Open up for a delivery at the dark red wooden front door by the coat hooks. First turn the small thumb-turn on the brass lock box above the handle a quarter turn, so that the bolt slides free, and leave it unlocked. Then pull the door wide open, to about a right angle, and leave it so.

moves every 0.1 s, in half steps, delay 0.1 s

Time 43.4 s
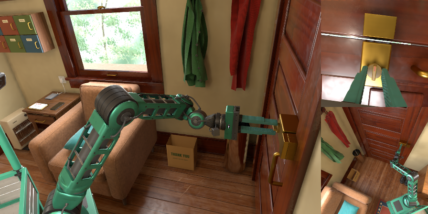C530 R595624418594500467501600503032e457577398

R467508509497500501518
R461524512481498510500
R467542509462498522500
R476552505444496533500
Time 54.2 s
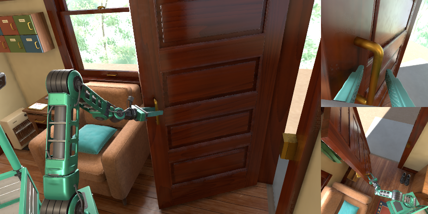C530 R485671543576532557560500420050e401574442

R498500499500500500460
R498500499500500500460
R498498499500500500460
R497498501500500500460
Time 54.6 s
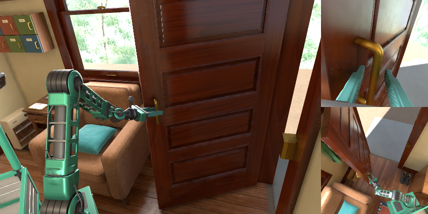C530 R485671543575532557560500420030e401574442

R498498499500500500483
R498498499500500500500
hold
hold
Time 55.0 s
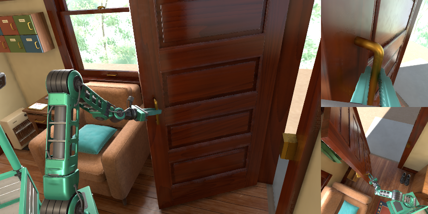C530 R485671543575532557561500420018e401574442

hold
hold
R495498509
R491498520503498499500
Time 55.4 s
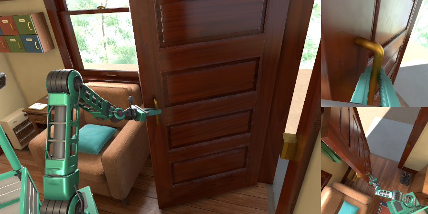C530 R485671543576532557561500420018e401574442

R486498536503494499500
R483498546504492498500
R480496558504490498500
R477496568505488496500
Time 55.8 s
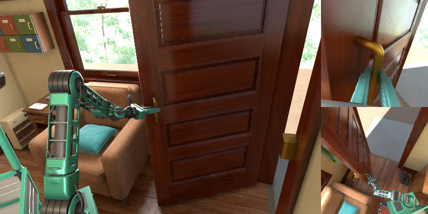C530 R483671550574531559563499422018e401576445

R475496580505486496500e509536549
R473496591506486497500
R473496602506484497500
R475496608507482495500
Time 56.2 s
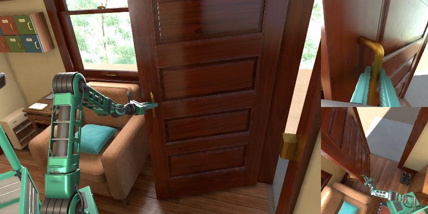C530 R479671568569527566569499428018e401581452

R477496609507482495500
R478496610507482495500
R482496612506484497500
R486496609506484497500
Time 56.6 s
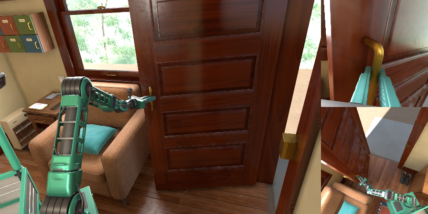C530 R475671591562522575577499437018e403589462

R487496610507482495500
R490496610507482495500
R494496607506484497500
R496496606506482497500
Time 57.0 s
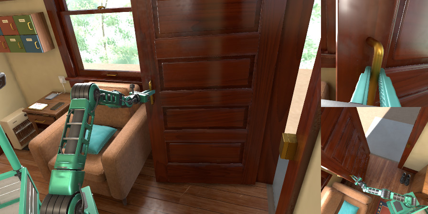C530 R474670615554517583584500446018e406601472

R499496598506484497500
R500496585506486497500
R501496574506488497500
R501496563506488497500
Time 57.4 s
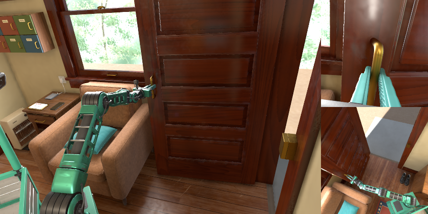C530 R475670636545513588589500454018e411617482

R501498551505490499500
R499498538504492498500
R498498524503494499500
R497498517503494499532
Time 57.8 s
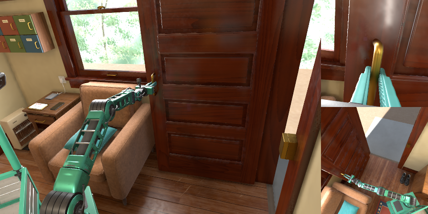C530 R476670647540510591591500459018e415630487

R496498507
R495498501500498500500
R495498497
hold
